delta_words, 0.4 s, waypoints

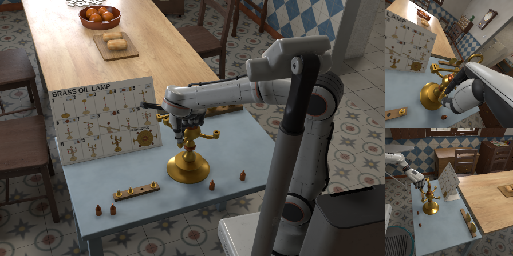R 12 974 1206, 1 100 5, 24 -6 97, 3, tips 22 48 177, 23 80 179, 9 64 89, -14 61 79, -31 59 72. Camera 1975, 3 62 79, 100 -5 0

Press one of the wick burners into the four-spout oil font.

R left 9 up 35 near 14 tipnear 1 tipright 1 open 13t500490499i499513499m500499505r500498505l500498504
